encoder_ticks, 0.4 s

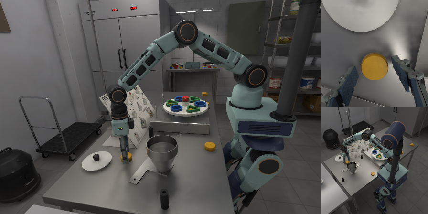R joints -19 54 14 77 -14 51 15, 563 278 33, 0 0 -100, 36 -93 0, 68. Torso joints 397. Base. Camera 257 839 502, 22 -90 -38, -98 -21 -6
1833,2663,2208,2919,1883,2627,2221,68,397,0,0,2048

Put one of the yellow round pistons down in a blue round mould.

1833,2663,2208,2919,1883,2627,2221,28,397,0,0,2048
